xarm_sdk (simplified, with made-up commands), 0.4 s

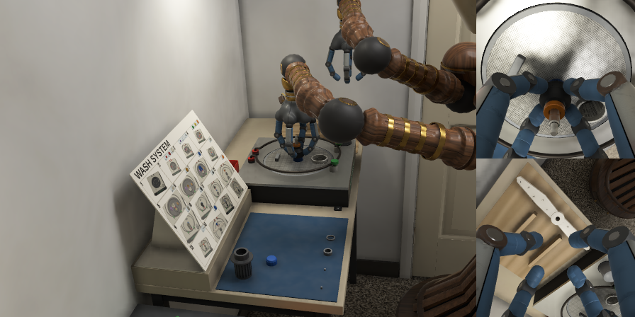R 462 -402 1107, 0 0 -100, 9 100 0, 55, tips 0 -37 179, 37 0 179, 0 38 179, -37 0 179. L 638 -47 968, 0 0 -100, -29 -96 0, 37, tips 0 28 178, 28 0 178, 1 -29 178, -29 0 178. Camera 507 1494 1679, 19 -88 -43, -98 -17 -10
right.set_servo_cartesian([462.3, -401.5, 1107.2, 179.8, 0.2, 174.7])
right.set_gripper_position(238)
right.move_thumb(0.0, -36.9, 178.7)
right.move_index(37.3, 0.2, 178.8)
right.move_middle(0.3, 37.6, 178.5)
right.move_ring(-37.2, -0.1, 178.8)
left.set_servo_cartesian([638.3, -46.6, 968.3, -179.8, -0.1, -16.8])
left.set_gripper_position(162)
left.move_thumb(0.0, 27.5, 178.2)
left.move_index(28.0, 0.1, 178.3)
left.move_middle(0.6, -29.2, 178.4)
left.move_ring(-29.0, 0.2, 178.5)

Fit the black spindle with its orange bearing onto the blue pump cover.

right.set_servo_cartesian([462.2, -401.5, 1107.3, 179.9, 0.2, 174.7])
right.set_gripper_position(239)
right.move_index(38.4, 0.2, 178.6)
right.move_ring(-37.3, -0.1, 178.9)
left.set_servo_cartesian([637.4, -46.4, 958.0, -179.7, -0.1, -16.8])
left.set_gripper_position(96)
left.move_thumb(0.0, 13.2, 171.1)
left.move_index(7.6, -1.0, 168.0)
left.move_middle(0.3, -5.1, 165.3)
left.move_ring(-5.0, -0.8, 166.4)
